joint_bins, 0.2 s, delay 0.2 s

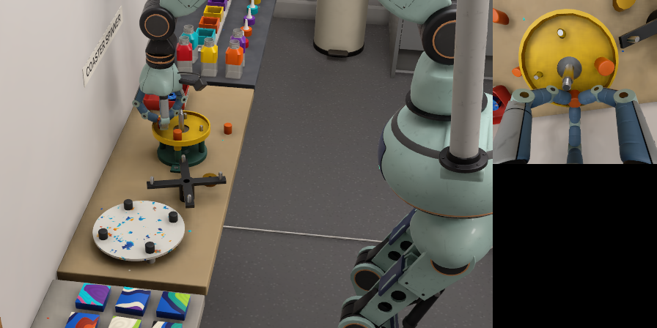R joints -12 43 86 -2 43 -46, 547 125 876, 2 1 -100, 51 86 2, 13, tips 0 -15 131, 12 7 131, -13 7 131. Torso joints 291. Base. Camera -41 1542 1840, 22 -79 -57, -96 -28 2

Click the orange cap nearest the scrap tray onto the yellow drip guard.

128 126 129 128 129 128 0 128 125 131 132 130 133 124 130 133 128 128 128 128
